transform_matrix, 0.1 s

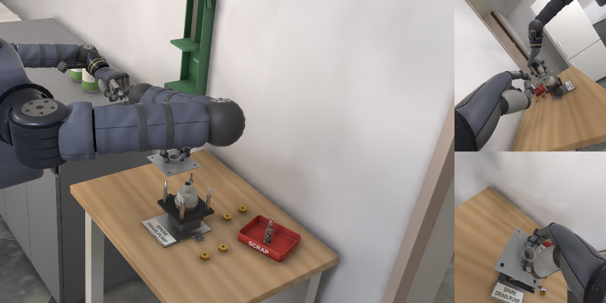R 496 -65 182, 1 -2 -100, 100 -7 1, 26, tips 15 27 124, 24 68 125, 6 68 125, -10 43 56, -22 42 51. L 502 222 200, 3 -64 -77, -3 77 -64, 0, tips 32 -78 95, 29 -109 121, 6 -40 64, -10 -38 59, -22 -37 55. Camera -302 -1082 958, 61 62 -50, 76 -64 12
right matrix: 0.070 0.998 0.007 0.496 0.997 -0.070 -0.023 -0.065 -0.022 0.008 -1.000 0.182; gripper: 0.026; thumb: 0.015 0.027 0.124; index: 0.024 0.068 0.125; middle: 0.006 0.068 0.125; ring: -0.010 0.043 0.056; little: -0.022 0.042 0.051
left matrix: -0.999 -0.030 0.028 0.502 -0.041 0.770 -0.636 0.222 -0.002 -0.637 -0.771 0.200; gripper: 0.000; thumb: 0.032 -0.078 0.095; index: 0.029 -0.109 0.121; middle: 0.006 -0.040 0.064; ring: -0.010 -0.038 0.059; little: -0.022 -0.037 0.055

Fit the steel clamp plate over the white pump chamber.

right matrix: 0.079 0.997 0.003 0.496 0.996 -0.078 -0.040 -0.112 -0.040 0.006 -0.999 0.177; gripper: 0.011; thumb: 0.017 0.049 0.117; index: 0.022 0.058 0.122; middle: 0.006 0.056 0.121
left matrix: -0.999 -0.030 0.029 0.501 -0.042 0.770 -0.636 0.222 -0.003 -0.637 -0.771 0.200; thumb: 0.033 -0.079 0.094; index: 0.029 -0.110 0.122; little: -0.021 -0.037 0.055
